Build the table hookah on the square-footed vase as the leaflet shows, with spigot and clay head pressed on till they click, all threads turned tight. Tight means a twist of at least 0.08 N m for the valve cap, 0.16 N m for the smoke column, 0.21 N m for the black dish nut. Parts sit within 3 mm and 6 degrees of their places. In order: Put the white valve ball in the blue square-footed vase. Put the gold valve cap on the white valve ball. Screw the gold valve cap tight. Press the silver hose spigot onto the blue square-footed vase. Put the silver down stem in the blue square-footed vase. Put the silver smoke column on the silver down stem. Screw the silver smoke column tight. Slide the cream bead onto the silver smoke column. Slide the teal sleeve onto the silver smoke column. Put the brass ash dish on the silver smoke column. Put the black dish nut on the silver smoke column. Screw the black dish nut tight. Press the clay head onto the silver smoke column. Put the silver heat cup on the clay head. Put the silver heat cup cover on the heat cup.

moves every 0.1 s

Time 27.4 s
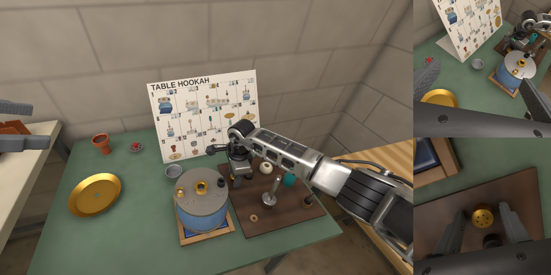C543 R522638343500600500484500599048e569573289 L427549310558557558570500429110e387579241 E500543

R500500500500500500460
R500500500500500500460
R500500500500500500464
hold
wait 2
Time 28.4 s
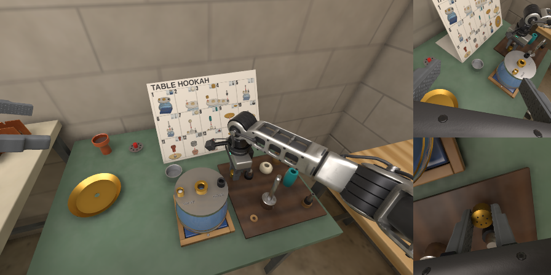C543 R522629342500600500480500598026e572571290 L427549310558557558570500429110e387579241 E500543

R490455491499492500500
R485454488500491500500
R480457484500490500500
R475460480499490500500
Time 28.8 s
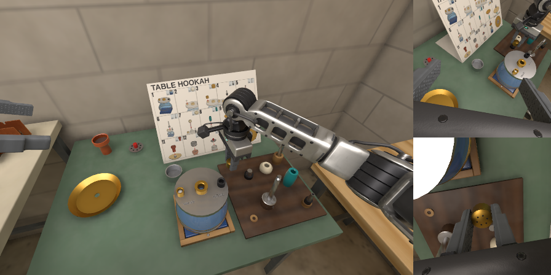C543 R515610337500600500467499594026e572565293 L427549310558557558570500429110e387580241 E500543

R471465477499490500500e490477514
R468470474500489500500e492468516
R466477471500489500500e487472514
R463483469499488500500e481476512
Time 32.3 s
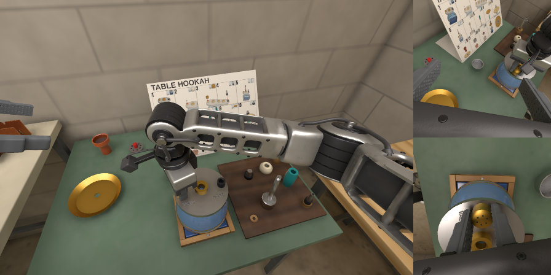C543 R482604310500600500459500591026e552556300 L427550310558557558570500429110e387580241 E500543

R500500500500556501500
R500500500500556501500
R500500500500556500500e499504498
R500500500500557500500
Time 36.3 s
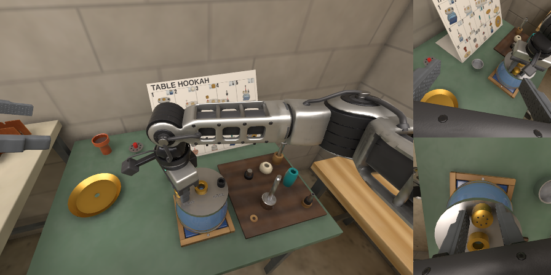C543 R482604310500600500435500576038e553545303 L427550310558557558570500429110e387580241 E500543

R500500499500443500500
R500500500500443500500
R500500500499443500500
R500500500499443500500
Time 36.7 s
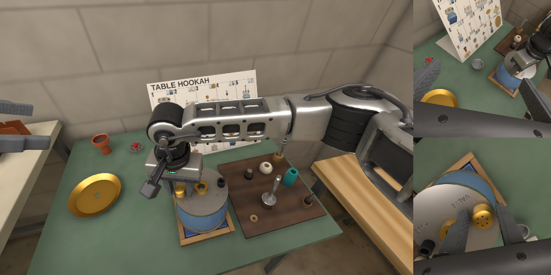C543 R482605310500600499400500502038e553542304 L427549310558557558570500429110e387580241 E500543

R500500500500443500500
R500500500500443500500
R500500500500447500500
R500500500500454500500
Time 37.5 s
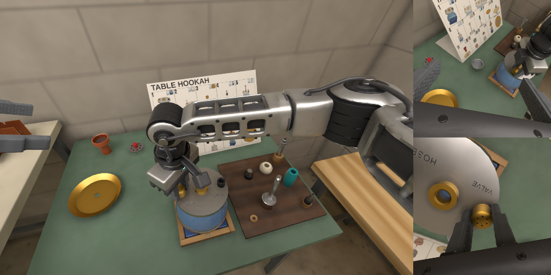C543 R482605310500600500445500416026e553539304 L427549310558557558570500429110e387580241 E500543

R500500500500509500500
R500500500500524500500
R500500500500539500500
R500500500500550500500
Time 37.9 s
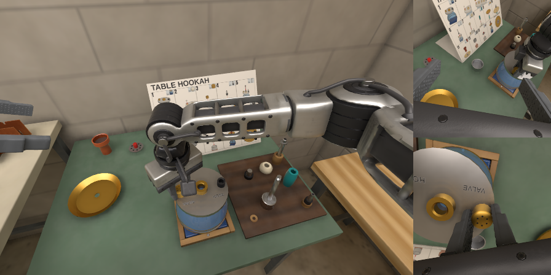C543 R482605310500600500416500446026e553540304 L427549310558557558570500429110e387580241 E500543

R500500500500556500500
R500500500500557500500
R500500500500557500500
R500500500500558500500e500508499
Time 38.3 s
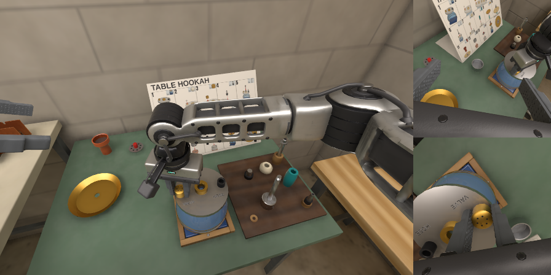C543 R482605310500600500404500527026e553542304 L427549310558557558570500429110e387580241 E500543

R500500500500558500500
R500500500500558500500
R500500500500557500500
R501500500500557500500
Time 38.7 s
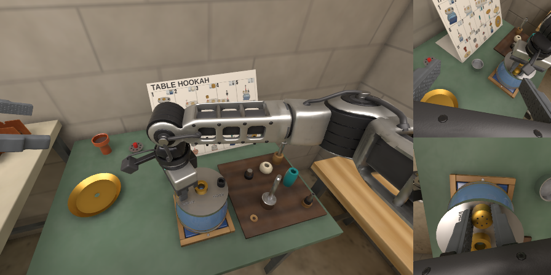C543 R481604310500600500457500590026e553545303 L427549310558557558570500429110e387579241 E500543

R501500500500558500500
R501500500500558500500
R501500500500558500500
R501500500500558500500e501511497
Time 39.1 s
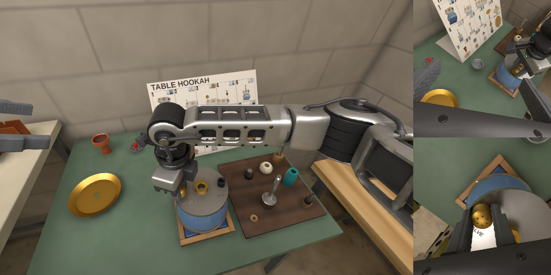C543 R482605310499600500540500591026e554547303 L427549310558557558570500429110e387579241 E500543

R501500500500557500500
R501500500500557500500
R501500499500558500500
R500500499499558500500
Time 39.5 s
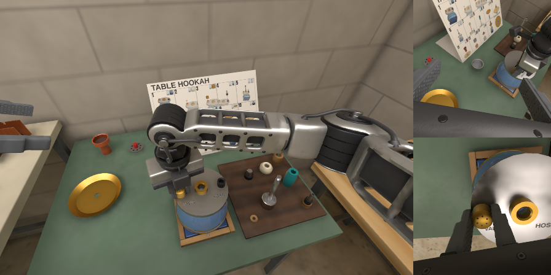C543 R482605310499600501595500530026e554552301 L427550310558557558570500429110e387580241 E500543

R500500499499557500500
R500500499500557500500
R500500499500558500500
R500500499499558500500
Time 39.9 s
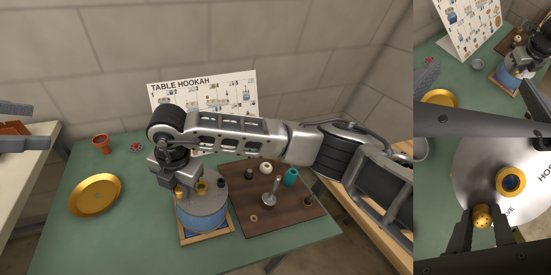C543 R482605310500600501585500448026e553556300 L427550310558557558570500429110e387580241 E500543

R500500499499553500500
R500500499500546500500
R500500499500532500500
R500500499500515500500
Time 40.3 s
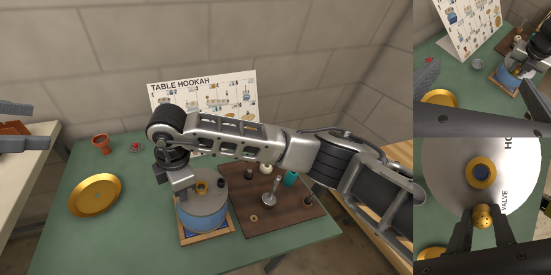C543 R482605310500600501543500410026e552560299 L427550310558557558570500429110e387580241 E500543

hold
hold
R500499500500500500512
hold
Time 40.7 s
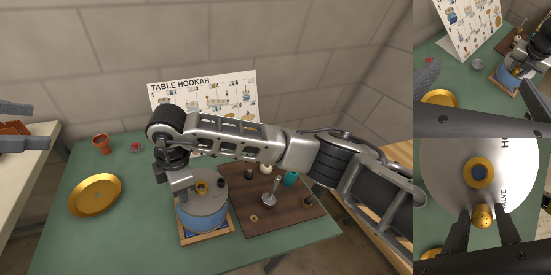C543 R482605310500600500541500409038e552560299 L427550310558557558570500429110e387580241 E500543

R500500500
hold
R500500500500497500500
R500500500500484500500
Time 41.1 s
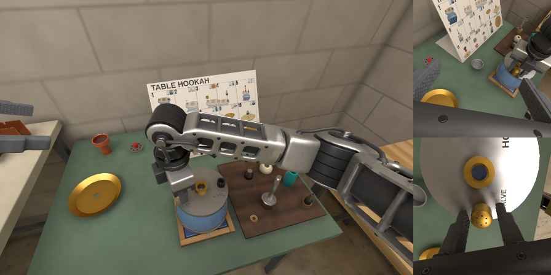C543 R482605310500600501545500411038e552560299 L427550310558557558570500429110e387580241 E500543

R500500500500468500500
R500500500499455500500
R500500500500447500500
R500500500500444500500
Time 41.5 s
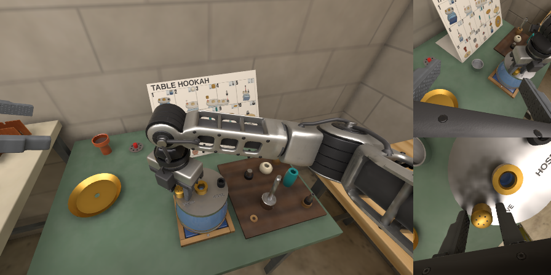C543 R482605310500600501592500460038e553556300 L427550310558557558570500429110e387580241 E500543

R500500500500443500500
R500500500500443500500
R500500500500443500500
R500499500500443500500
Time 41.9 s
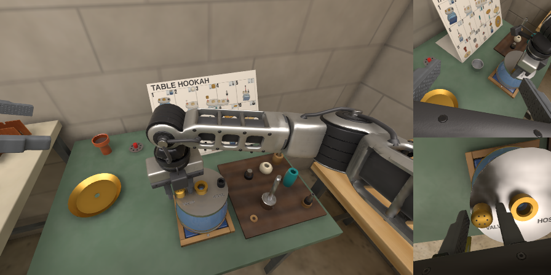C543 R482605310500600501591500542038e553552302 L427550310558557558570500429110e387580241 E500543

R500500500500443500500
R500500500500443500500
R500500500500443500500
R500500500499442500500
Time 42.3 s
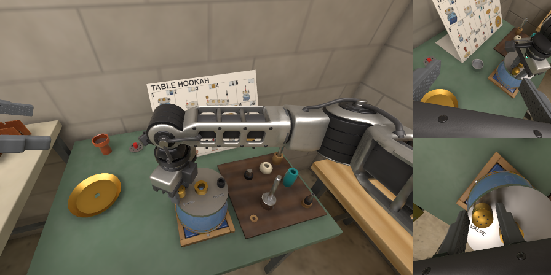C543 R482605310500600501539500592038e553548303 L427550310558557558570500429110e387580241 E500543

R500500500499442500500
R500500500500443500500
R500500500500443500500
R500500500500443500500
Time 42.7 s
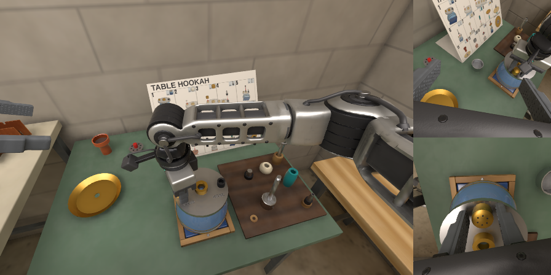C543 R482605310500600500447500585038e553545303 L427550310558557558570500429110e387580241 E500543

R500500500500443500500e501499500
R500500500500443500500
R500500500499443500500
R500500500500443500500
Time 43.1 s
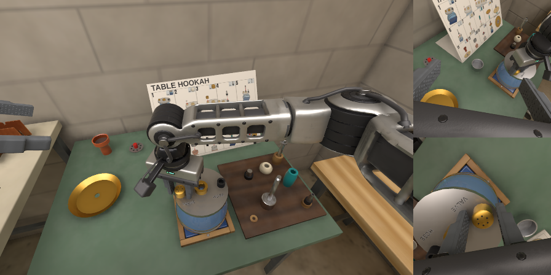C543 R482605310500600500401500517038e553543304 L427550310558557558570500429110e387580241 E500543

R500499500500443500500
R500500500500443500500
R500500500500444500500
R500500500500450500500
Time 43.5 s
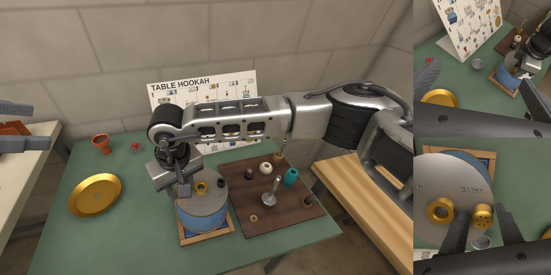C543 R482605310500600500421500439038e553541304 L427550310558557558570500429110e387580241 E500543

R500500500500460500485
R500500500500477500500
R500500500500492500500
hold
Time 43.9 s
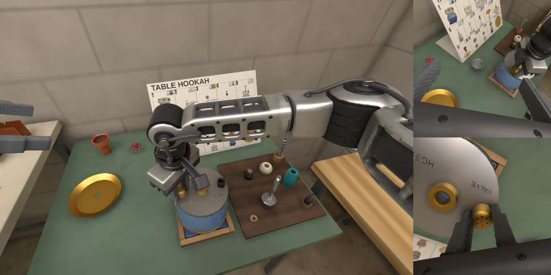C543 R482605310500600500442500419026e553540304 L427550310558557558570500429110e387580241 E500543

R500500500500502500500
R500500500500515500500
R500500500500531500500
R500500500500544500500
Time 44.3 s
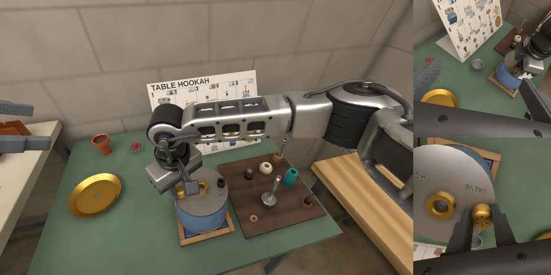C543 R482605310500600500425500434026e553540304 L427550310558557558570500429110e387580241 E500543

R500500500500552500500
R500500500500555500500
R500500500500555500500
R500500500500555500500
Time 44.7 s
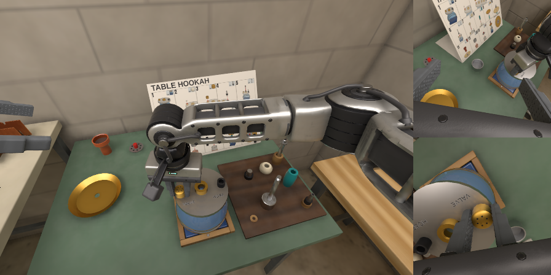C543 R482605310500600500401500516026e553542304 L427550310558557558570500429110e387580241 E500543

R500500500500555500500
R500500500500556500500
R500500500500556500500
R500500500500555500500
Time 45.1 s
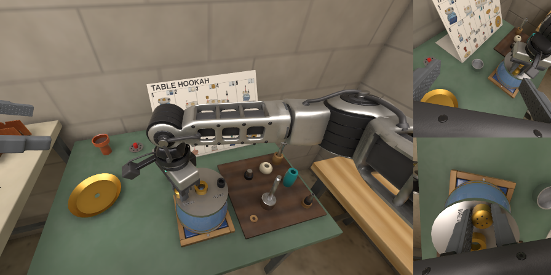C543 R481605310500600500437500577026e553544303 L427550310558557558570500429110e387580241 E500543

R501500500500555500500
R501500500500556500500
R501500500500556500500
R501500500500555500500
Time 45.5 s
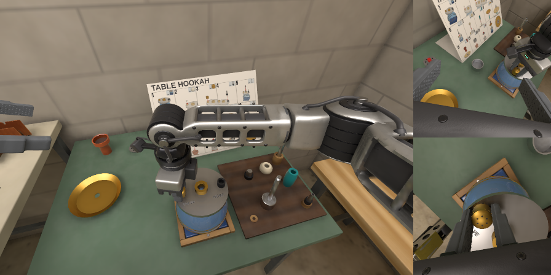C543 R481605310500600500514500599026e553547303 L427550310558557558570500429110e387580241 E500543

R501500500500555500500e499510498
R501500500500555500500
R501500500500556500500
R501500499500556500500
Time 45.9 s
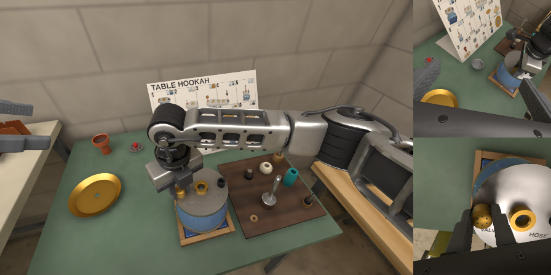C543 R482605310500600500587500549026e554551302 L427550310558557558570500429110e387580241 E500543

R500500499500555500500
R500500499500555500500
R500500499500555500500
R500500499499555500500
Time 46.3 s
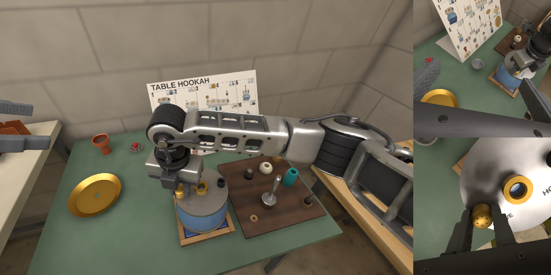C543 R482605310500600501595500470026e553554301 L427550310558557558570500429110e387580241 E500543

R500500499499556500500
R500500499500556500500
R500500499500554500500e497514494
R500500499500548500500
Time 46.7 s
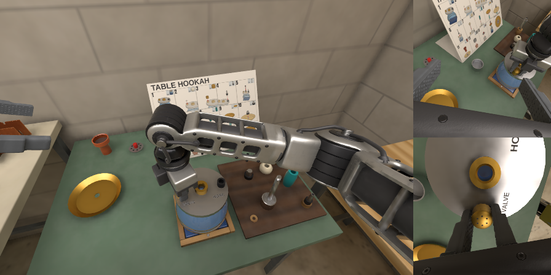C543 R482605310500600501544500410026e552559299 L427550310558557558570500429110e387580241 E500543

R500500499500539500500
R500500500500523500500
hold
hold
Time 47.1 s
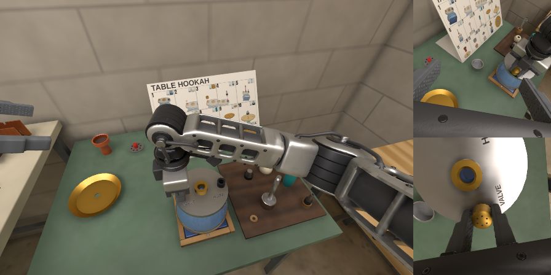C543 R482605310501600500517500401026e551562298 L427550310558557558570500429110e387580241 E500543

hold
R500500500500500500512
hold
hold
hold
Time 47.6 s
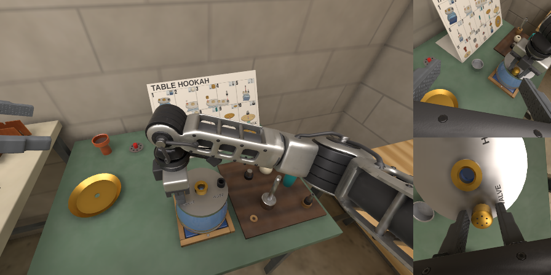C543 R482605310501600500517500401038e551562298 L427550310558557558570500429110e387580241 E500543

R500500500500491500500
R500500500500475500500
R500500500500460500500
R500500500500450500500
